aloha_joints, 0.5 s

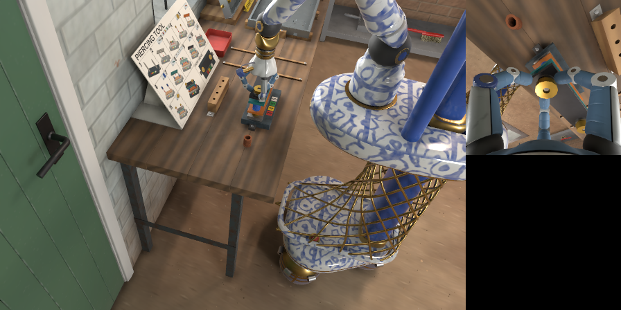R joints -43 32 -44 131 47 34 29, 401 38 893, 0 4 -100, 38 -92 -4, 38, tips 0 -27 131, 25 13 132, -21 15 131. Torso joints 573. Base. Camera 231 1048 1745, 15 -64 -75, -96 -29 5
[-0.746, 0.565, -0.762, 2.282, 0.827, 0.586, 0.512, 0.27, 0.000, -0.027, 0.131, 0.025, 0.013, 0.132, -0.021, 0.015, 0.131, 0.573, 0.000, 0.000, 0.000]

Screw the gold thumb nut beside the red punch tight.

[-0.554, 0.503, -0.528, 2.253, 0.554, 0.535, -0.336, 0.27, 0.000, -0.028, 0.131, 0.025, 0.013, 0.132, -0.022, 0.015, 0.131, 0.573, 0.000, 0.000, 0.000]
